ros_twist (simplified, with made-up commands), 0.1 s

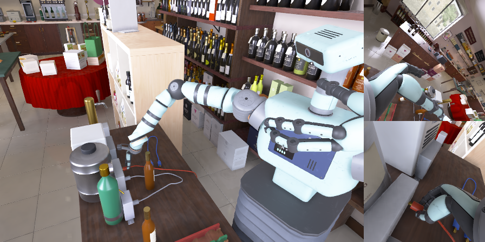R 383 -627 56, 38 19 -90, -33 -89 -33, 11, tips 12 26 104, 18 51 105, 3 48 105. L 426 92 698, -17 -99 -4, -90 14 42, 81, tips 13 10 103, 18 -89 104, 3 -89 105. Base. Camera 713 198 822, -55 -67 -50, -78 63 2

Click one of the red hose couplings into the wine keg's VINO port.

right_twist: {linear: {x: 0.003, y: 0.000, z: -0.001}, angular: {x: 0.00, y: 0.00, z: 0.00}}
right_gripper: {position: 0.000}
right_thumb: {thumb_x: 0.000, thumb_y: 0.010, thumb_z: -0.010}
right_index: {index_x: 0.001, index_y: -0.010, index_z: -0.010}
right_middle: {middle_x: 0.000, middle_y: 0.000, middle_z: 0.000}
left_twist: {linear: {x: 0.005, y: 0.000, z: -0.002}, angular: {x: 0.00, y: 0.00, z: 0.00}}
left_gripper: {position: 0.081}
left_thumb: {thumb_x: 0.000, thumb_y: 0.000, thumb_z: 0.000}
left_index: {index_x: 0.000, index_y: 0.000, index_z: 0.000}
left_middle: {middle_x: 0.000, middle_y: 0.000, middle_z: 0.000}
cmd_vel: {linear: {x: 0.000, y: 0.000}, angular: {z: 0.00}}
